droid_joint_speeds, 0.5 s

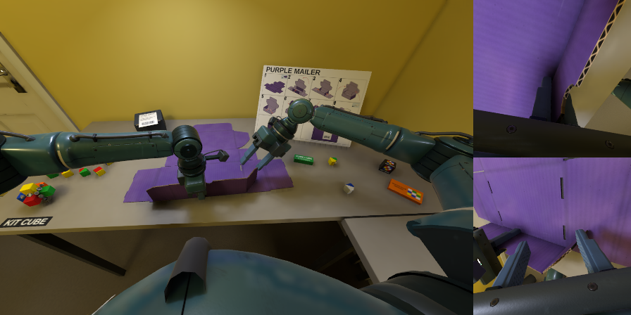R joints 69 55 -71 104 107 -69 39, 449 -145 77, -2 60 -80, 4 -80 -60, 62. L joints 89 21 -100 102 87 -80 -8, 409 30 17, 0 0 -100, -100 0 0, 5. Torso joints 292. Base. Head -13 43. Camera 109 -18 444, 71 -16 -69, -22 -98 0

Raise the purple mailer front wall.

[0.05, -0.11, 0.04, -0.20, 0.03, -0.10, -0.06, 0.45, 0.01, 0.05, 0.03, 0.05, -0.01, 0.03, 0.01, 1.00, 0.001, 0.000, 0.000, 0.000, 0.00, 0.00]
